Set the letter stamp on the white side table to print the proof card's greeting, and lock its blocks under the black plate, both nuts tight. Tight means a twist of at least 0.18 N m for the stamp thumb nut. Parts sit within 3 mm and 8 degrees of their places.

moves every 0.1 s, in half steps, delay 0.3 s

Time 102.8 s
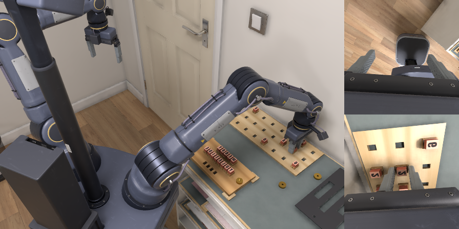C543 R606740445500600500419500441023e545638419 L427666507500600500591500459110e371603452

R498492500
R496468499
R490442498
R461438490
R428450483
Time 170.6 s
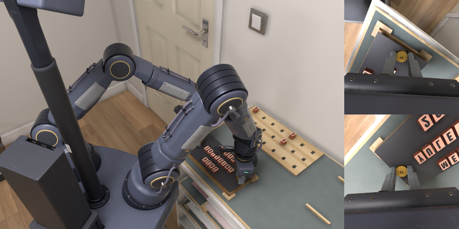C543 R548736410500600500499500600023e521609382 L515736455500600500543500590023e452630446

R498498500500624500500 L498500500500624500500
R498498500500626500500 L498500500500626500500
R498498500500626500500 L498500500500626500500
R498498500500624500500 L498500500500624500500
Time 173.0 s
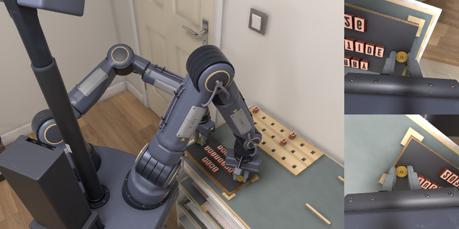C543 R548736410500600500409500541023e515607398 L515736455500600500437500578023e446654484

hold
L498498500
R496498499500472500500 L498498500500474500500
R496498499500426500500 L498498500500426500500e501492494
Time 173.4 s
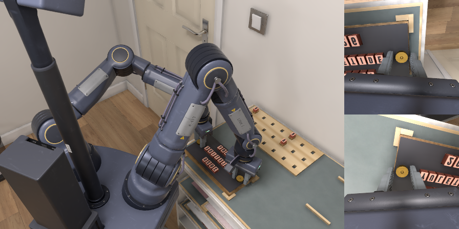C543 R548736410500600500420500561034e515607400 L515736455500600500456500590034e446655484

R496498499500390500500 L498498498500390498500
R498498500500376498500 L498498498500376498500
R498498498500376498500 L498498500500376500500
R498498500500374500500 L498498500498372500500e503480484
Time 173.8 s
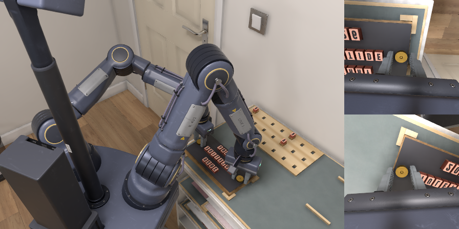C543 R548736410500600500409500541034e516607398 L515736455500600500437500578034e446654484

R498498500500374500500 L498498498498372500500
R498498500500372500500 L498498500500372500500
R496498497500374500500 L498498500500374500500
R498498500500374500500 L496498499500374500500e503478476
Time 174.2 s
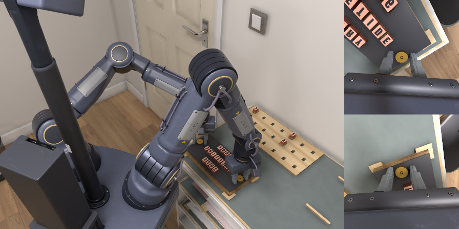C543 R548736410500600500410500456034e517607393 L515736455500600500400500501034e446649480

R498498500500374500500 L496498499500374500500
R498498500500374500500 L498500500500376500500
R498498500500374500500 L498498500500374500500
R498498500500376498500 L498498500500376500500
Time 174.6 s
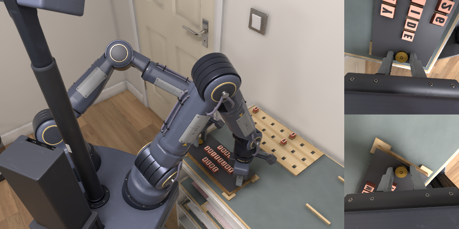C543 R548736410500600500480500402034e518608390 L515736455500600500438500422034e447643475

R498498500500372498500 L498498500500372500500e506482471
R496498499500372500500 L498498500500372498500
R498498500498376500500 L498498500500374498500
R498498500500376500500 L496498497498376500500
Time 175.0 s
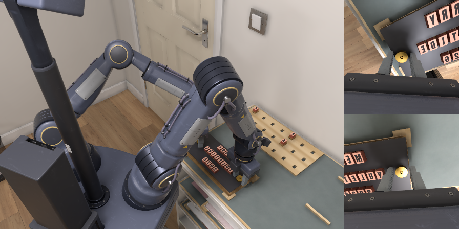C543 R548736410500600500563500422034e519608387 L515736455500600500521500402034e448639469

R498498498500374500500 L496498497498374500500
R496498497500372500500 L498498500500372500500
R496498499500374498500 L498498500500374500500e508490463
R498498500500374500500 L498498500500374500500
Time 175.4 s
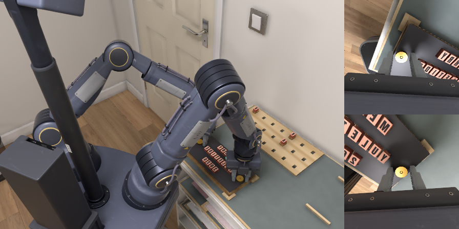C543 R548736410500600500600500501034e520609385 L515736455500600500590500456034e449635462

R498498500500372500500 L498498500500374500500
R498498500500372500500 L498498498500374498500
R496500499500402498500 L498498500500402498500
R498498500500450498500 L496498499500448500500
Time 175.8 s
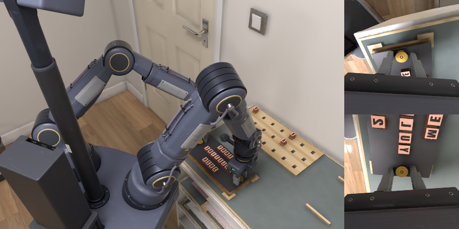C543 R548736410500600500562500578034e520609383 L515736455500600500590500543034e451632454

R498498500500484500500
hold
hold
hold
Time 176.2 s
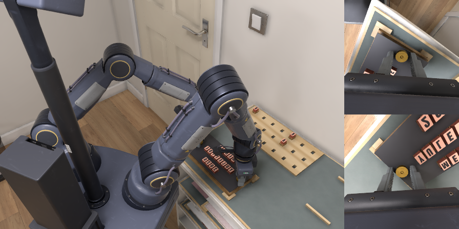C543 R548736410500600500499500600034e521610381 L515736455500600500544500590034e452631446

R498498500500502500466 L498498500500502500466
hold
hold
hold
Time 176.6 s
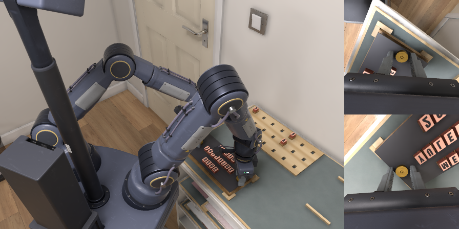C543 R548736410500600500498500600034e521610381 L515736455500600500543500590034e452631446

hold
hold
R496500499500526500500 L496500499500526498500
R496500499500574500500 L496500499500572498500
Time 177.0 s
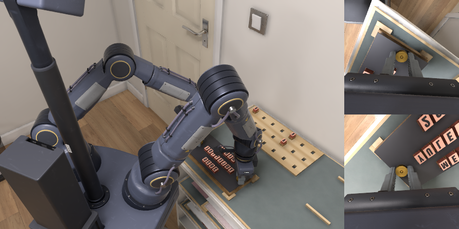C543 R548736410500600500499500600024e521610381 L515736455500600500544500590024e452631447

R496500499500612500500 L496500499500610500500e492508545
R496500499500622500500 L498500500502624500500
R496500499500628500500 L498500500500628500500
R498500500500628500500 L498500500500628500500
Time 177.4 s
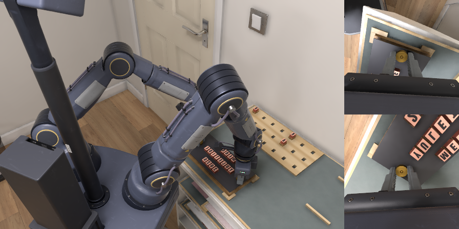C543 R548736410500600500531500595023e521609382 L515736455500600500570500572023e452631449

R498500500500628500500 L498500500500628500500
R498500500500628500500 L498500500500628500500
R498500500500624500500 L498500500502624500500e495522542
R498500500500624500500 L498500500502624500500
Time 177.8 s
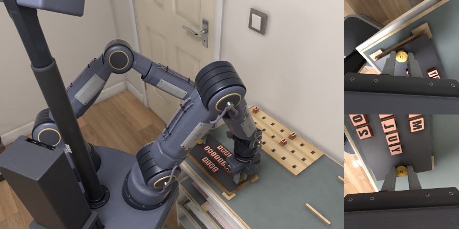C543 R548736410500600500594500535023e520609384 L515736455500600500599500489023e450633458

R498500500500626500500 L498500500500626500500
R498500500500628500500 L498500500500628500500
R500500500500626500500 L498500500500626500500
R500500500500626500500e500500508 L498500500500624500500
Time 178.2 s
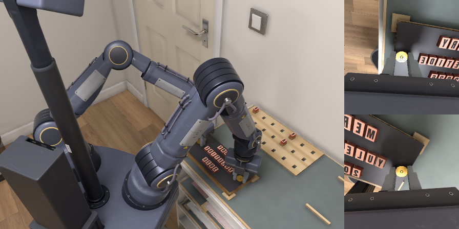C543 R548736410500600500586500449023e519608386 L515736455500600500554500416023e448637466

R500500500500628500500 L498500500500626500500
R500500498500626498500 L498500498502626500500
R500500498500624498500 L498500498502624500500e499528526
R500500498500624500500 L498500498500624500500
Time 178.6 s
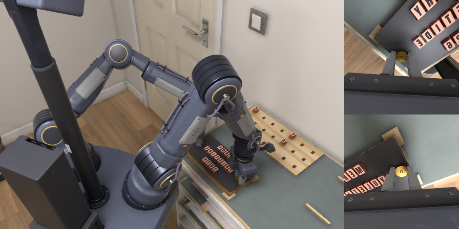C543 R547736410499600500513500401023e519608388 L515736455500600500468500405023e447641473

R500500498500626500500 L498500498500626500500
R498500498500624500500 L498500498500626500500
R498500498498628500500 L498500498500628500500
R498500498498626500500 L498500498500626500500e497530522
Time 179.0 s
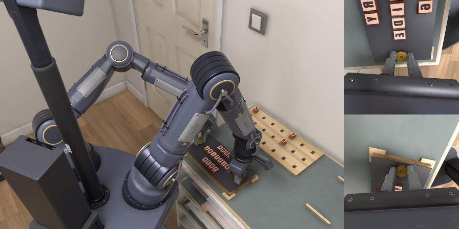C543 R548736410499600500432500427023e518608391 L515736455500600500406500465023e447647478

R498500498500628500500 L496500497500626500500
R498500498500624500500 L496500497500624500500
R498500498500598500514 L496500497500598500514
R498500498498552500511 L496500499500552500511
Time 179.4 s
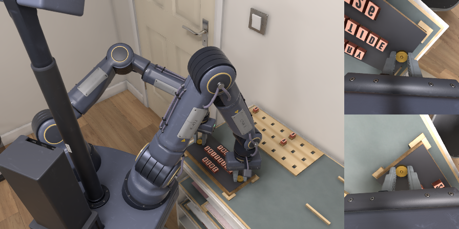C543 R548736410500600500400500509023e517607396 L515736455500600500415500553023e446651482

hold
hold
hold
L498498500
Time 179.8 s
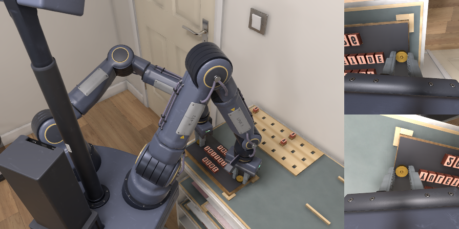C543 R548737410500600500420500561035e515607401 L515736455500600500456500590027e446655485

R496498499500474500500 L498498500500474500500
R496498499500426500500 L498498500500426500500e501494494
R498498500500388500500 L498498500500388500500
R498498498500376500500 L498498498500378500500
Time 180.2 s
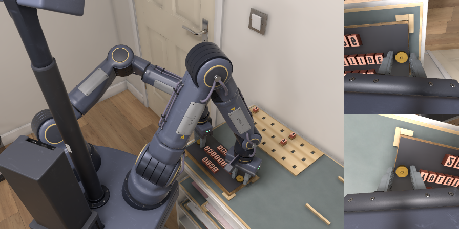C543 R548737410500600500420500559034e515607401 L515737455500600500455500589034e446655485

R498498500502376500500 L498498498500376500500
R496498499502374500500 L498498500500374498500
R498498500500376500500 L498498500500374500500e503480484
R498498500500374498500 L498498500500374500500
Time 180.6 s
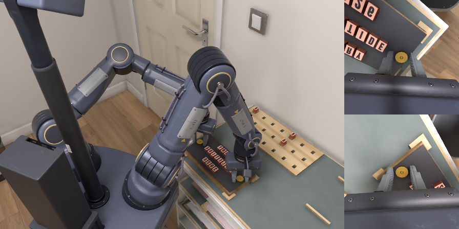C543 R548737410500600500401500486034e516607396 L515737455500600500406500533034e446652482

R498498500500376500500 L498500500500376500500
R496498497500374500500 L496500497500374500500
R498498500500376500500 L498498500500374500500
R498498500500374500500 L498498500500374500500e503480476
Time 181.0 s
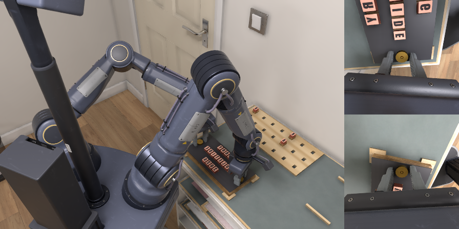C543 R548737410500600500449500414034e518607392 L515737455500600500416500446034e447647479

R498498500500374500500 L498498500500374498500
R498498500500376500500 L496498499498376498500
R496498499500374500500 L498496500498374500500
R498498500500374498500 L498498500500374500500
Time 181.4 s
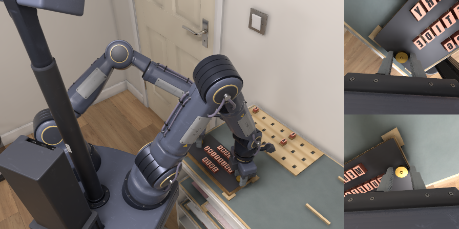C543 R548737410500600500535500406034e519608389 L515737455500600500489500401034e448641473

R498498500500376498500 L498498498500376500500
R498498498500372500500 L496498497500374500500
R498500500500374500500 L496498499498374500500e507488467
R498500500500376500500 L498498500500374500500
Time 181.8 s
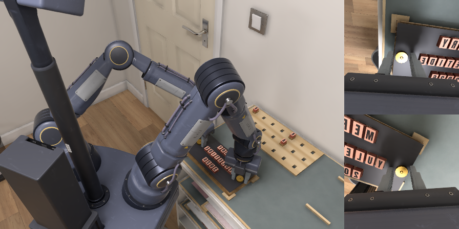C543 R548737410500600500595500468034e520608386 L515737455500600500570500429034e449637466

R496498499500372500500 L498500500500372500500
R496498497500376500500 L498498498500376498500
R498498500500374498500 L498498500500374498500e508492463
R498498500500374498500 L498498500500376500500
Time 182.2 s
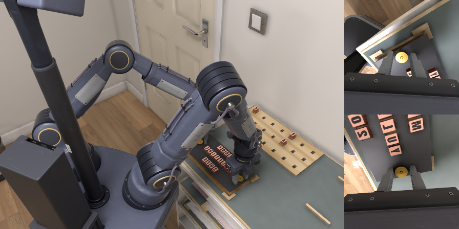C543 R548737410500600500584500554034e521609384 L515737455500600500599500511034e450633458

R498498500500402500466 L498498500500404500466
R498498500500450500500 L498498500500450500500
R498498500 L496498499
hold
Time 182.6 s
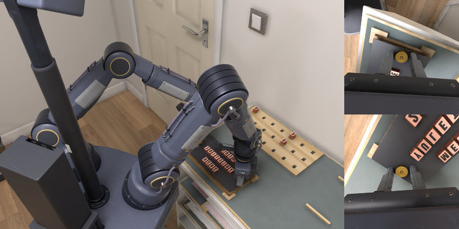C543 R548737410500600500511500599034e521610382 L515737455500600500555500584034e452631450

hold
hold
hold
hold
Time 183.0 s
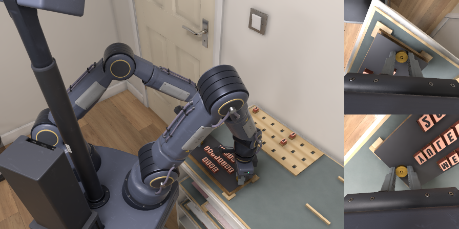C543 R548737410500600500498500600023e521610381 L515737455500600500543500590024e452631447

R498498500500526500500 L498498500500526500500
R498498500500570500500 L498498500500572500500
R498500500500606500500 L498500500500606500500
R498500500500620500500 L498500500500620500500
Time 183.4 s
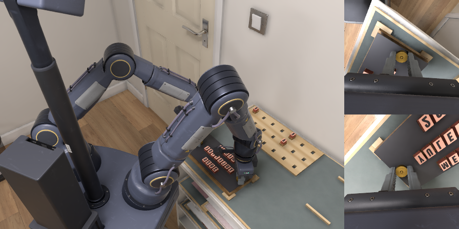C543 R548737410500600500500500600023e521610381 L515737455500600500545500589023e452631447

R498500500500620500500 L498500500500620500500
R498500500500622500500 L498500500500620500500e492514547
R498500500500620500500 L498500500500620500500
R498500500500624500500 L498500500500622500500
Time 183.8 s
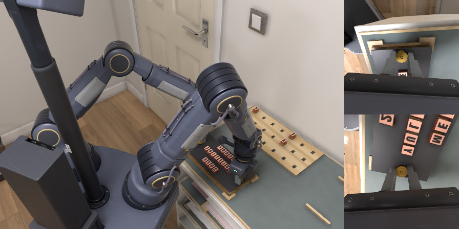C543 R548737410500600500567500574023e521609383 L515737455500600500594500535023e451632453

R498500500500622500500e499500504 L498500500500620500500
R498500500500622500500 L498500500500622500500
R498500500500620500500 L498500500500622500500
R498500500500620500500 L498500500500620500500
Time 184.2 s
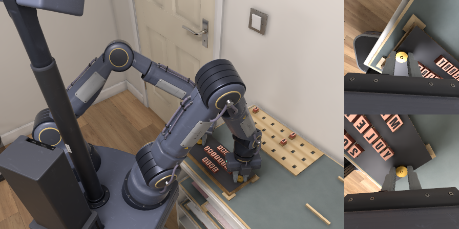C543 R548737410500600500600500497023e520609385 L515737455500600500588500453023e449635462

R498500500500622500500 L498500500500622500500
R498500500500624500500 L498500500502622500500e497528534
R498500500500622500500 L498500500502622500500
R498500498500622500500 L498500500500622500500
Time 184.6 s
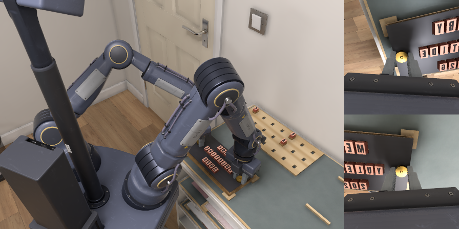C543 R548737410500600500563500422023e520609386 L515737455500600500521500402023e448639469

R498500498500622498500 L498500500500622500500
R498500498500624498500 L498500500500622500500
R498500500500624500500 L498500500500622500500
R498500500500626500500 L498500500500622500500e497526522
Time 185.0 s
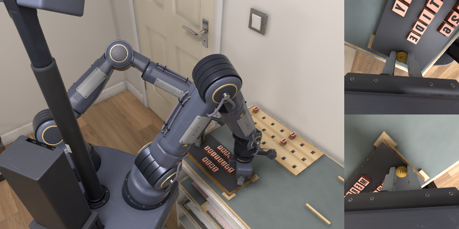C543 R548737410500600500482500402023e519608389 L515737455500600500439500421023e447644476

R498498500500600500500 L498500500502600500500
R498498500500550498500 L498500498502552498500
hold
hold
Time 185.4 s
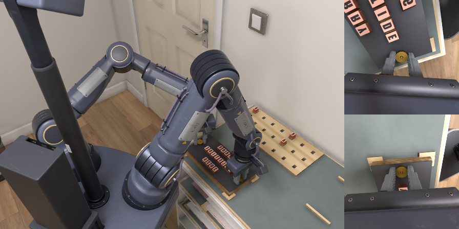C543 R548737410500600500414500449024e518608393 L515737455500600500400500492025e446648480

hold
R498498498500524500500 L496500497498524500500
R498498498500544500500 L496500497498544500500
R498498500500538500500 L498500500500536500500
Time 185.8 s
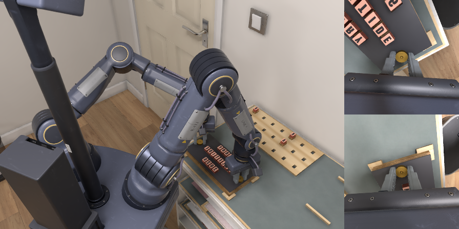C543 R548737410500600500408500461023e517607394 L515737455500600501400500506025e446649481

R498498500
hold
hold
L498500500500524500500e500514508
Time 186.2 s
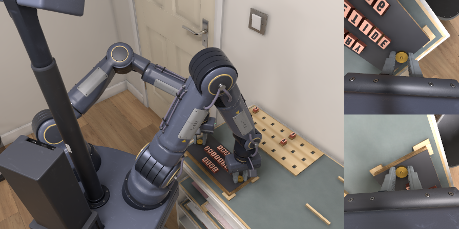C543 R548737410500600500402500480024e517607395 L515737455500600500404500527024e446650482

L498500500500544500500
L498498500500536500500
hold
hold
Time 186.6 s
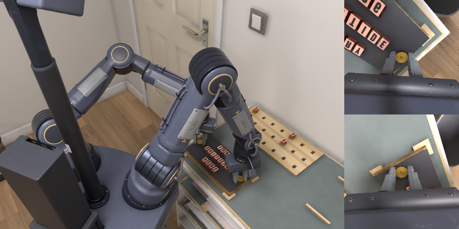C543 R548737410500600500402500481024e517607395 L515737455500600500407500537024e446651482

hold
L496498497500524500500
L496498497500544500500
L498498500500536500500
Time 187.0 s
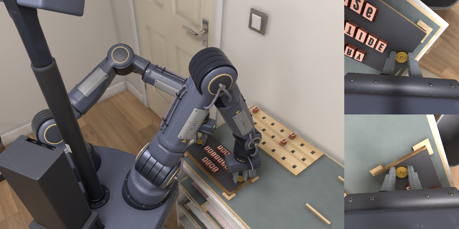C543 R548737410500600500402500481024e517607395 L515737455500600500411500546023e446653483

hold
hold
hold
L498498500500524498500
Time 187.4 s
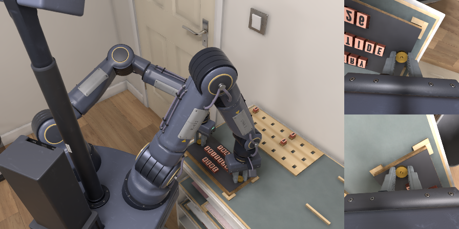C543 R548737410500600500402500481024e517607395 L515737455500600500423500563023e446653483

L498498500500544498500
L498498500500536500500
hold
hold
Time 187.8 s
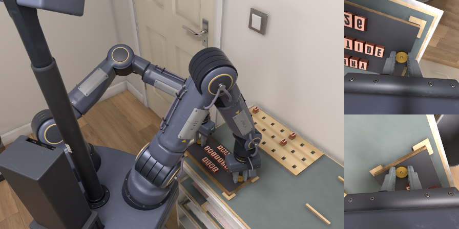C543 R548737410500600500402500481024e517607395 L515737455500600500430500571023e446654484

hold
L498498500500526500500
L498498500500546500500
L498498500500538500500
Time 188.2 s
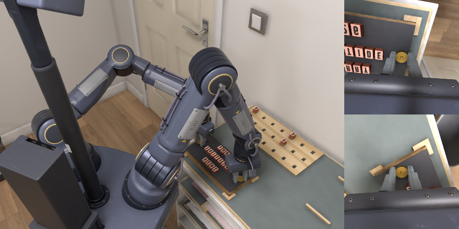C543 R548737410500600500402500481024e517607395 L515737455500600500437500578023e446654484

hold
hold
hold
R498498500500500500515 L496498499500502498515
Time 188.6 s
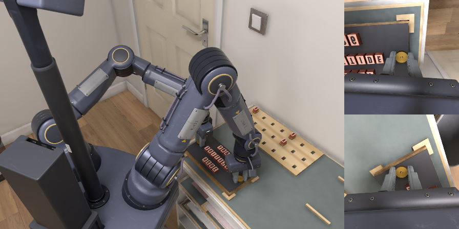C543 R548737410500600500402500481024e517607395 L515737455500600500455500589023e446655485

R498498500500500500510 L496498499500502498511
hold
hold
R496488499 L498488498
R496466499 L498468498e496492501
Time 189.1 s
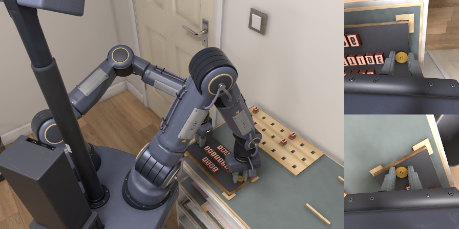C543 R548737410500600500402500481032e517607395 L515737455500600500456500590033e446655485

R497440495502500498536 L496442499500500500536e490480500
R498422491 L489422502e482468500
R499410475500500500500 L476408509
R504408454 L455408519
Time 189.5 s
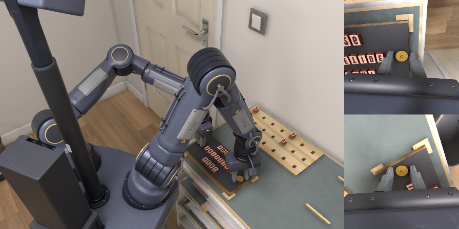C543 R548734410500600500402500481034e515606393 L515734455500600500456500590034e445654485

R504416442 L446418525
R502436443 L448438522
R502460460 L462460514
R500482480 L482482508
